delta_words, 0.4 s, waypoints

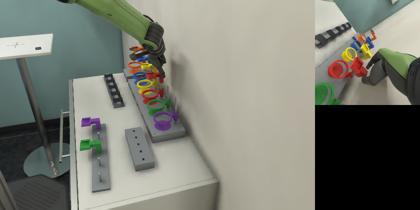R 14 445 927, 37 92 12, -25 -3 97, 16, tips 15 25 124, 16 69 125, 7 43 74, -10 40 66. Base. Camera 602, 0 54 84, 100 0 0

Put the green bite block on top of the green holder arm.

R left 1 up 58 tipaway 0 close 1t500500500i500499500m500500500r500500500 B500500500
